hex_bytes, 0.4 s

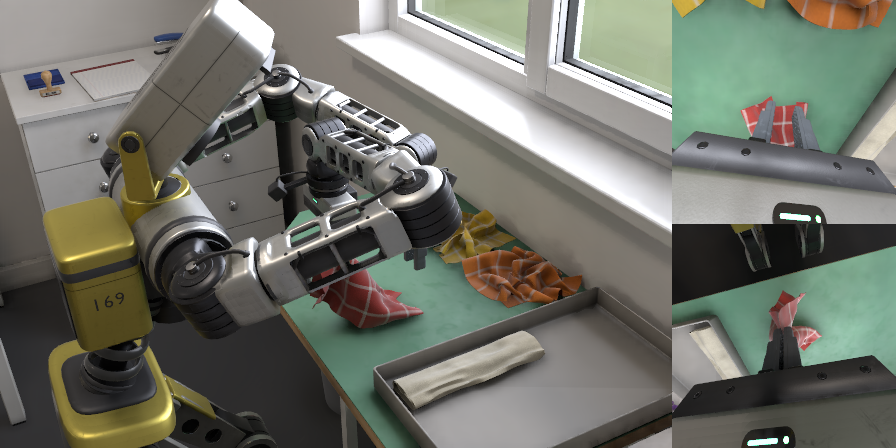R -42 719 1139, 0 100 0, -43 0 90, 2. L 104 788 1216, 0 100 0, 44 0 -90, 25. Base. Camera 875, -3 50 86, 100 5 0

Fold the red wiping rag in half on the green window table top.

800800800800800800FFF81A7C379E73B7A66B0C61800800800
